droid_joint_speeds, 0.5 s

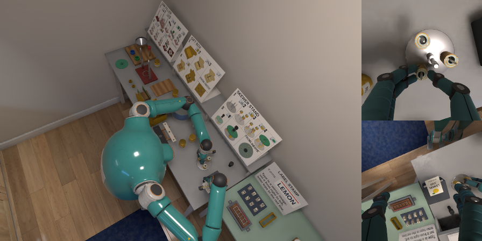R joints 71 76 -35 126 101 -106 -22, 360 -252 1032, 1 0 -100, 0 100 0, 126, tips 0 -75 146, 12 74 147, -12 74 147. L joints 84 32 -79 99 -104 82 -17, 407 9 821, 0 0 -100, -20 -98 1, 18, tips 0 19 145, 12 -15 146, -12 -16 146. Torso joints 469. Base. Camera 54 -447 2280, 17 46 -87, 97 -21 7

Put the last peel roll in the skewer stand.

[0.00, 0.00, 0.00, 0.00, 0.00, 0.00, 0.00, 0.00, 0.000, 0.000, 0.000, 0.000, 0.000, 0.000, 0.000, 0.000, 0.000, 0.00, 0.00, 0.00, 0.00, 0.00, 0.00, 0.00, 0.84, 0.000, 0.008, 0.001, 0.000, -0.009, 0.001, 0.000, -0.007, 0.002, 0.000, 0.000, 0.000, 0.000]
